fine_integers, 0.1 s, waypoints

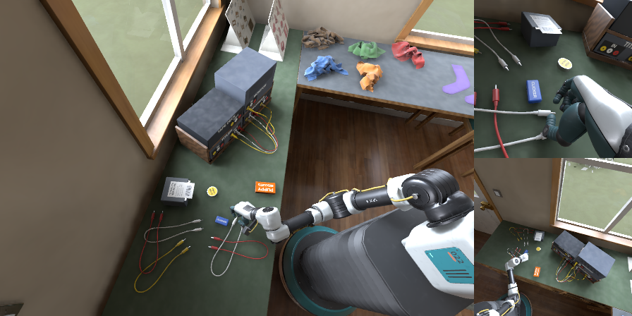R 490 -410 39, 29 8 -95, 27 -96 0, 11, tips 17 28 106, 17 66 108, 7 44 74, -10 40 66, -21 40 59. Base. Camera 612 -210 1054, -22 -43 -88, -92 40 3
48987,-41011,3910,-30344,-4125,-4756,1127,1718,2831,10609,1749,6563,10767,659,4354,7373,-963,4041,6603,-2118,3956,5915,0,0,0

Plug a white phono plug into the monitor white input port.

50095,-40669,2789,-30402,-3965,-4847,1200,1717,2767,10607,1739,6563,10753,658,4354,7327,-965,4042,6580,-2098,3958,5926,-5,-5,2
